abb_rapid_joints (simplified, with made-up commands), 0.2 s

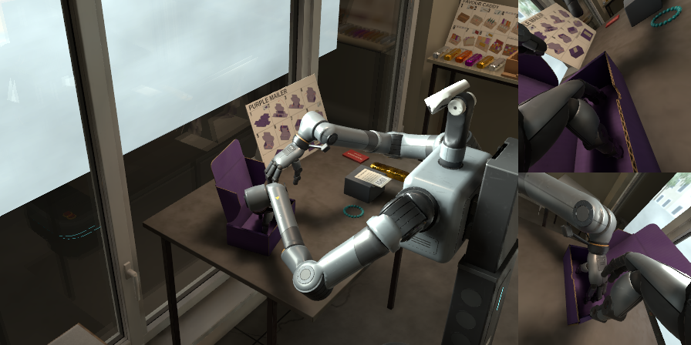R joints 58 32 -43 106 63 -76 9, 556 66 167, 2 2 -100, 47 88 3, 62, tips 17 8 124, 27 86 125, 6 85 125, -16 85 121. L joints 30 43 -28 104 69 -71 -25, 578 135 17, 2 -2 -100, -43 90 -2, 94, tips 16 9 123, 29 -102 125, 6 -102 124, -17 -101 121. Torso joints 576. Camera -403 1477 1263, 51 -68 -53, -80 -60 0
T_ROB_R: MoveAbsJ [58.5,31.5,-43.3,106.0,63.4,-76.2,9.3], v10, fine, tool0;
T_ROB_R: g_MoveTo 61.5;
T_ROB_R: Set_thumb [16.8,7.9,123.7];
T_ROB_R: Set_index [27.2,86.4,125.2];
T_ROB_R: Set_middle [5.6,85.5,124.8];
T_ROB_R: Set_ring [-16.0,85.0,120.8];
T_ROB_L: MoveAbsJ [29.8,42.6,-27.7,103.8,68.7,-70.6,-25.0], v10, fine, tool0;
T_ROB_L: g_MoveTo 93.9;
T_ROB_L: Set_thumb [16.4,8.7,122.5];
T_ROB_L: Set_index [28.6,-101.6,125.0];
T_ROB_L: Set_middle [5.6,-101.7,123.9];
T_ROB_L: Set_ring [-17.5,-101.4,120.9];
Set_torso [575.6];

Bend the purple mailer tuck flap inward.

T_ROB_R: MoveAbsJ [60.4,31.3,-42.9,109.6,53.9,-78.5,25.3], v300, fine, tool0;
T_ROB_R: g_MoveTo 42.6;
T_ROB_R: Set_thumb [16.8,18.4,123.7];
T_ROB_R: Set_index [26.1,76.4,125.2];
T_ROB_R: Set_middle [5.6,73.5,124.8];
T_ROB_R: Set_ring [-15.0,73.1,120.8];
T_ROB_L: MoveAbsJ [29.8,42.0,-28.8,101.5,69.0,-70.6,-26.8], v60, fine, tool0;
T_ROB_L: g_MoveTo 78.8;
T_ROB_L: Set_thumb [14.2,2.6,123.6];
T_ROB_L: Set_index [29.1,-101.9,125.0];
T_ROB_L: Set_middle [5.6,-97.6,125.6];
T_ROB_L: Set_ring [-17.7,-101.6,120.9];
Set_torso [574.6];
